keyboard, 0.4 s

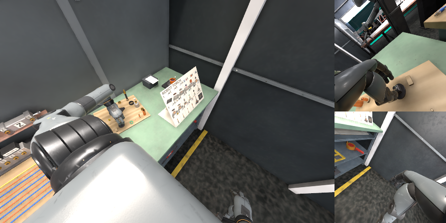R 308 709 -16, 0 100 1, 64 -1 77, 96, tips 17 -13 122, 29 106 123, 6 107 125, -18 107 121. L -349 674 445, 0 100 0, -74 0 68, 31, tips 17 -23 124, 26 -71 125, 6 -71 124, -13 -40 66. Base. Head 40 52. Camera 1544, 0 78 62, 100 0 0

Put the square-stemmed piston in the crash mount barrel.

L> a1 f27 x1
